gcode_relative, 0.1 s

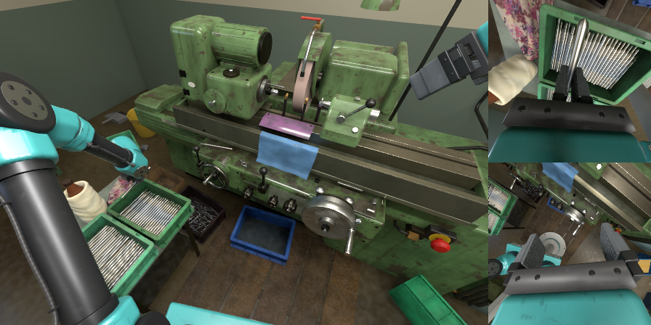R 416 -235 730, 54 18 -82, 44 -89 10, 94. L 533 552 193, 13 18 -98, -21 -96 -20, 10. Camera 50 15 864, 69 13 -71, 18 -98 0

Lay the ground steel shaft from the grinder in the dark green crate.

T2 G91 G1 X-5.4 Y4.1 Z-6.4 A0.4 B1.1 C-0.9 S0.0
